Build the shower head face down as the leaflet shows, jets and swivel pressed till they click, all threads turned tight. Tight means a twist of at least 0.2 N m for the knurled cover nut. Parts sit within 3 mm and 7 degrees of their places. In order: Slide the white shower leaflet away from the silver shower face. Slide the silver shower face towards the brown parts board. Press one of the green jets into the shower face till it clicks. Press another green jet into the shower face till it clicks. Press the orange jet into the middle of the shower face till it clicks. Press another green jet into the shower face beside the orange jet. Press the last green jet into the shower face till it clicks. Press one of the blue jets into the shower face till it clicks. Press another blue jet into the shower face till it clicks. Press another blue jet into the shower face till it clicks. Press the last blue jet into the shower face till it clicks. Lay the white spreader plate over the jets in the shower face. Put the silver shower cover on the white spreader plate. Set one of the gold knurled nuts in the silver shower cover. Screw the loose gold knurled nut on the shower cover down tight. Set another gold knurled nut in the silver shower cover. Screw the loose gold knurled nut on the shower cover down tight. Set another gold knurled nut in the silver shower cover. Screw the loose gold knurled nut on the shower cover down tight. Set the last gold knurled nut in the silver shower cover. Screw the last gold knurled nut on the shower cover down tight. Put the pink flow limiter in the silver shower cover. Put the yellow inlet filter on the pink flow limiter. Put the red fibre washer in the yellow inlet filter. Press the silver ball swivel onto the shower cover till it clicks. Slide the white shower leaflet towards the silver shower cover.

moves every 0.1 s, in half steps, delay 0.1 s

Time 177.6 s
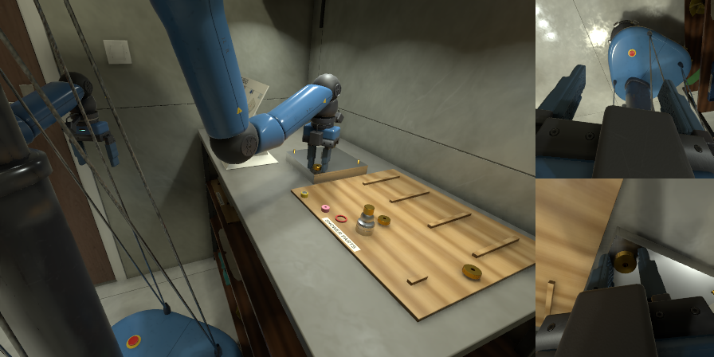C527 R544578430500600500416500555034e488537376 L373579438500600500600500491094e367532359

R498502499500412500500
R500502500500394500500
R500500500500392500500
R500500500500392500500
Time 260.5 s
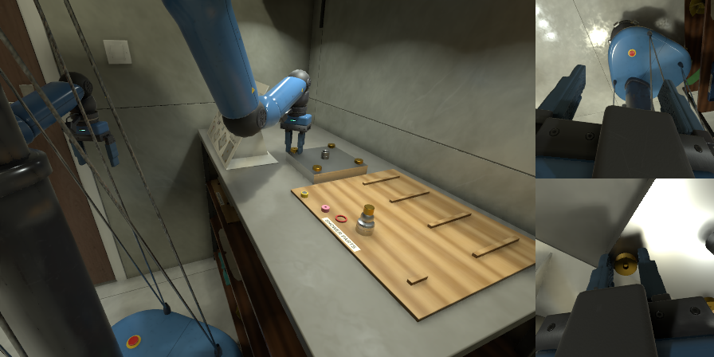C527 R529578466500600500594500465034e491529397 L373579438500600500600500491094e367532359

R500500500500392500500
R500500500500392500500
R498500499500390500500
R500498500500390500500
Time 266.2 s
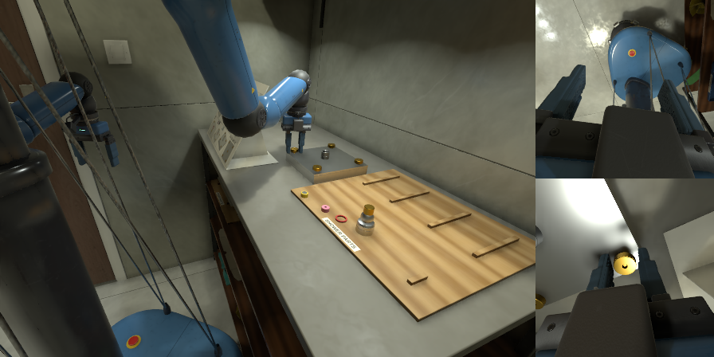C527 R529579466500600500404500472034e491529397 L373579438500600500600500491094e367532359

R500500500500392500500
R500500500500392500500
R501500498500392500500
R501498498500392500500
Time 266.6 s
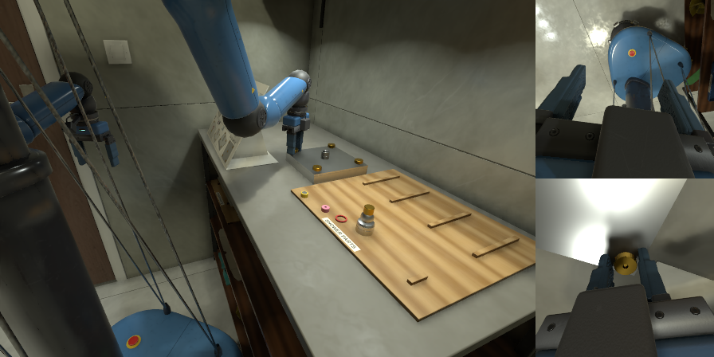C527 R529579466500600500447500416034e491529397 L373579438500600500600500491094e367532359

R498498499500390500500
R498500499500390500500
R500500500500392500500
R500500500500392500500
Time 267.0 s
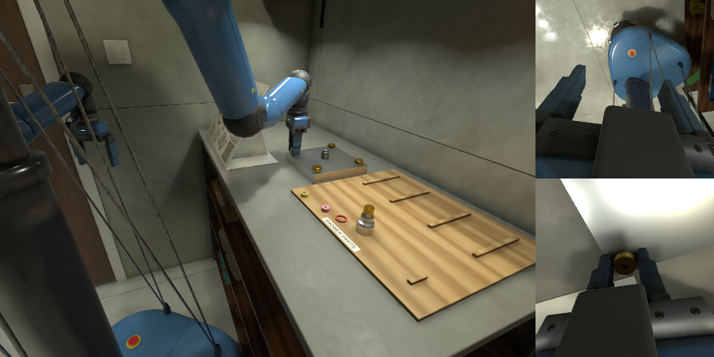C527 R529579466500600500527500404034e491529396 L373579438500600500600500491094e367532359

R500500500500392500500
R500500500500392500500
R500498500500392500500
R500498500501390498500
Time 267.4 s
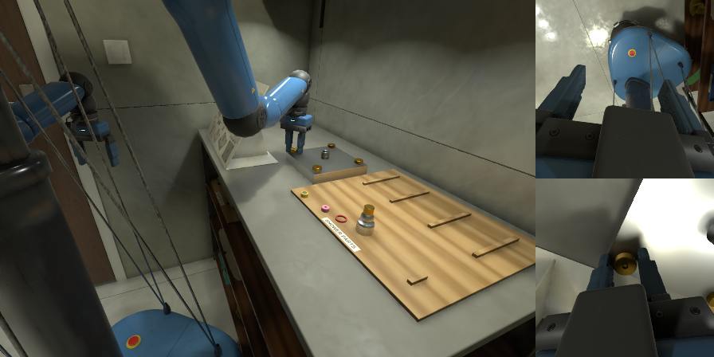C527 R529579466499600500594500465034e491529397 L373579438500600500600500491094e367532359

R500498500501390498500
R500500500498392499500
R500500500498392499500
R500500500500392500500
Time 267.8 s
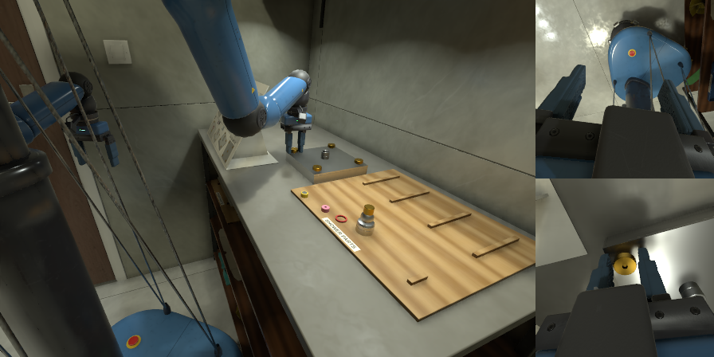C527 R529579466500600500589500546034e491529397 L373579438500600500600500491094e367532359

R500500500500392500500
R500500500500392500500
R498500499500392500500
R500498500500392500500
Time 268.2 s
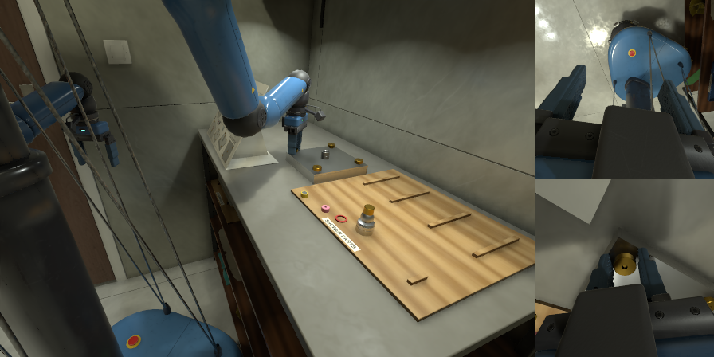C527 R529579466500600500526500597034e491529397 L373579438500600500600500491094e367532359

R500498500500390500500
R500500500500390500500
R500500500500392500500
R500500500500400500500
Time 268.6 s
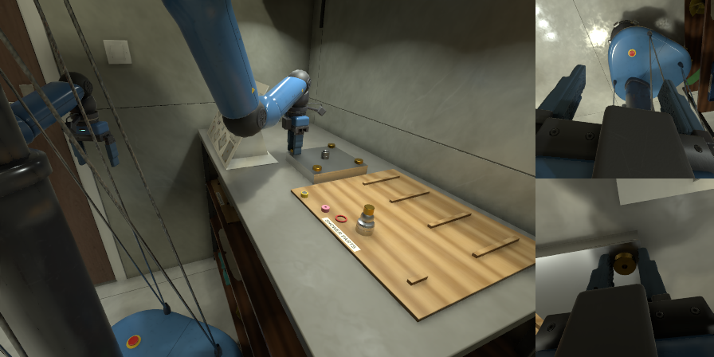C527 R529579466500600500446500584034e491529397 L373579438500600500600500491094e367532359

R500498500500438500500
R500498500500478500500
hold
hold
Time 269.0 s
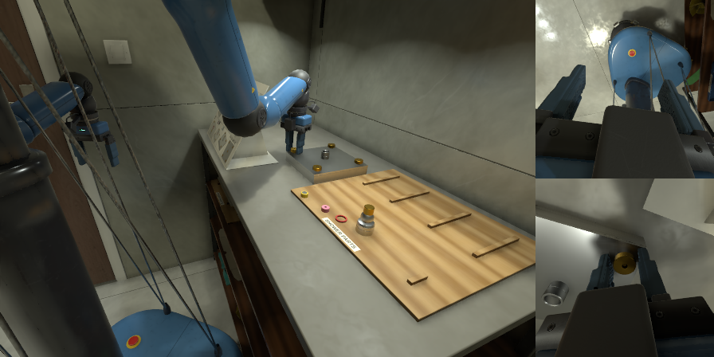C527 R529578466500600500424500565034e491529397 L373579438500600500600500491094e367532359

R499500497500502500466
hold
R500500500
hold
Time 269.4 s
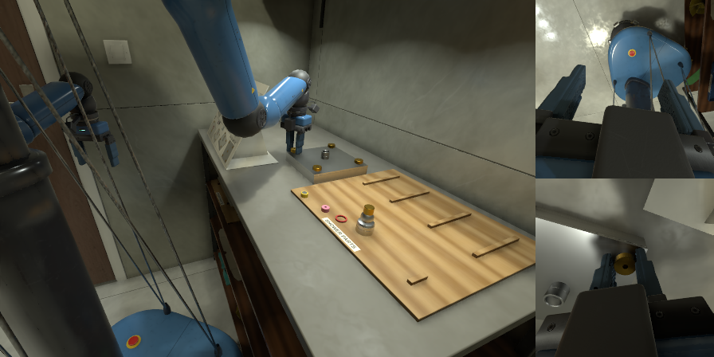C527 R529579466500600500425500566027e491529396 L373579438500600500600500491094e367532359

R500500500500508500500
R500500500500546500500
R500500500500588500500
R500500500500606500500
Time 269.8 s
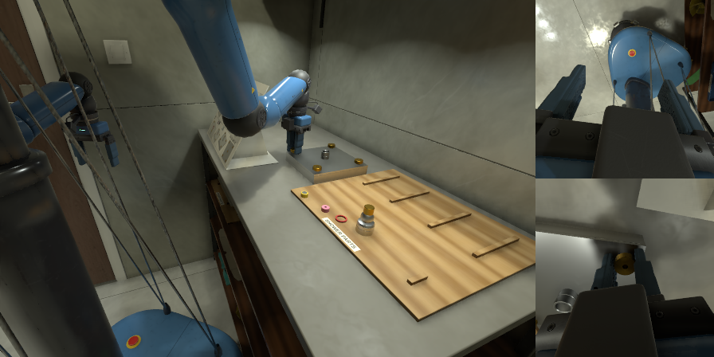C527 R529579466500600500443500582026e491529397 L373579438500600500600500491094e367532359

R500500500500608500500
R500500500500608500500
R500500500500608500500
R500500500500608500500
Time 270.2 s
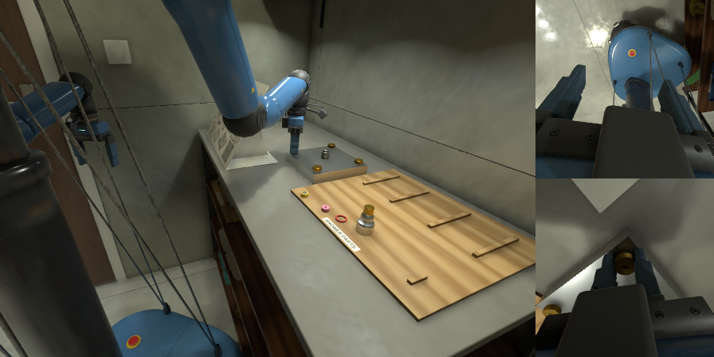C527 R529579466500600500532500595026e491529397 L373579438500600500600500491094e367532359

R500500500500610500500
R500500500500610500500
R500500500500608500500
R500500500500608500500
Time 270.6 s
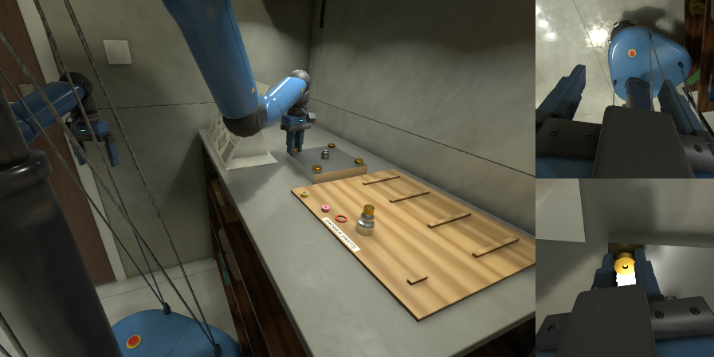C527 R529579466500600500592500540026e491529397 L373579438500600500600500491094e367532359

R500500500500610500500
R500500500500610500500
R500500500500608500500
R500500500500608500500
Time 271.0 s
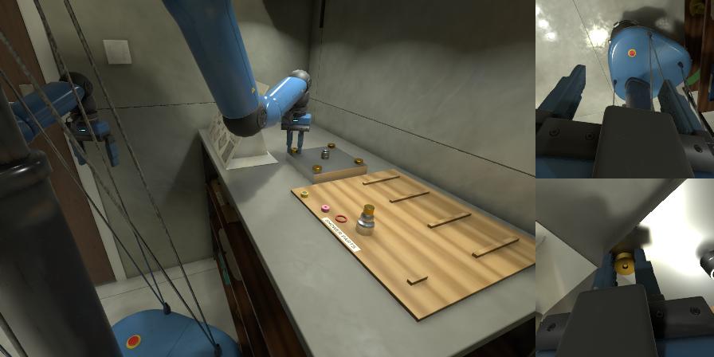C527 R529579466500600500595500468026e491529397 L373579438500600500600500491094e367532359

R498500499500610500500
R498500499500608500500
R498500499500608500500
R498498499500610500500
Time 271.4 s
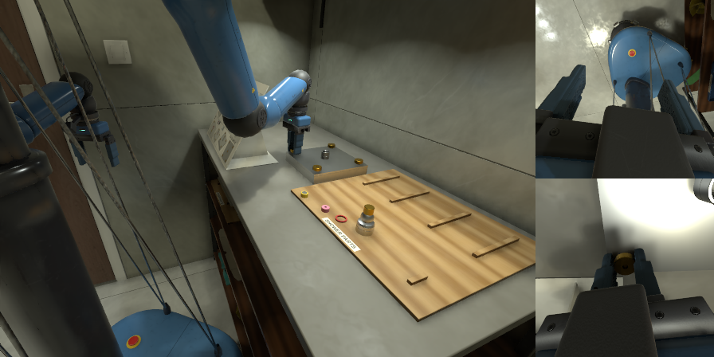C527 R530579466500600500540500408026e491529397 L373579438500600500600500491094e367532359

R498498499500610500500
R498498499500608500500
R500498500500608500500
R500498500500608500500
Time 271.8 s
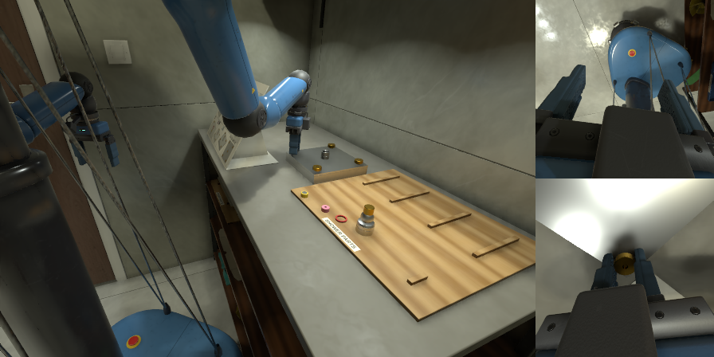C527 R530579466500600500459500409026e491530396 L373579438500600500600500491094e367532359

R500498500500608500500
R499498502500610500500
R499498502500610500500
R499498502500608500500
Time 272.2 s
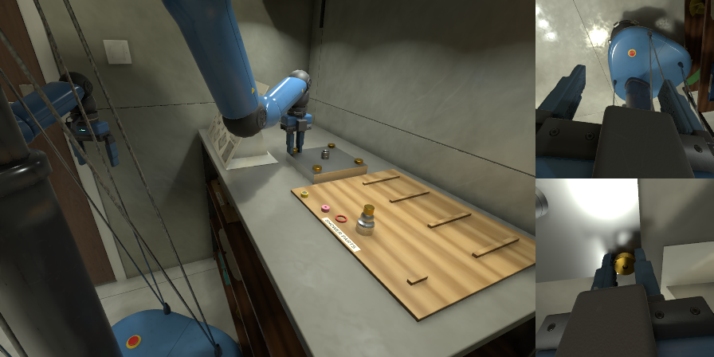C527 R529579466500600500402500480026e491529396 L373579438500600500600500491094e367532359

R500498500500600500510
R500498500500562500508
R500498500500522500500
hold
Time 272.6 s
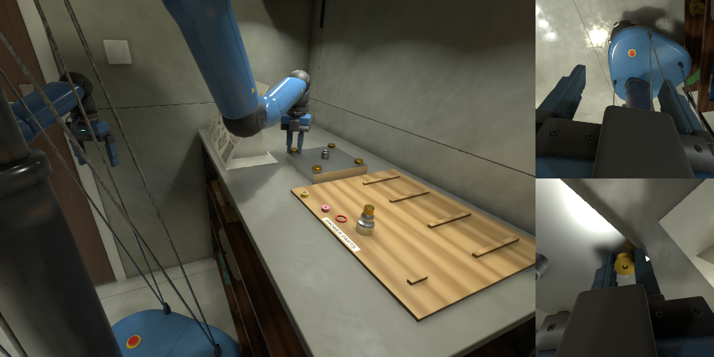C527 R529579466500600500404500528034e491529396 L373579438500600500600500491094e367532359

hold
hold
R500500500500492500500
R500500500500454500500
R500500500500412500500
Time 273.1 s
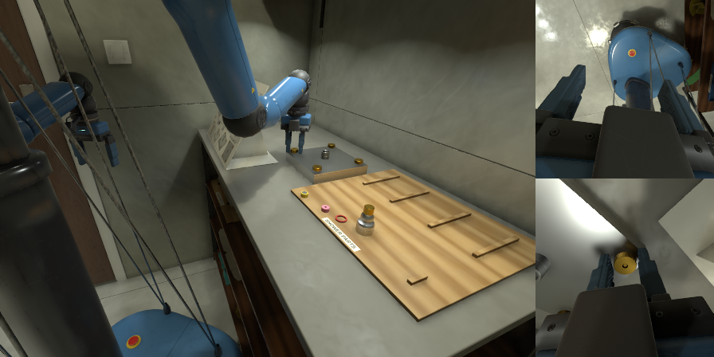C527 R529579466500600500403500526034e491529397 L373579438500600500600500491094e367532359

R500500500500396500500
R500500500500392500500
R500500500500392500500
R498500499500392500500
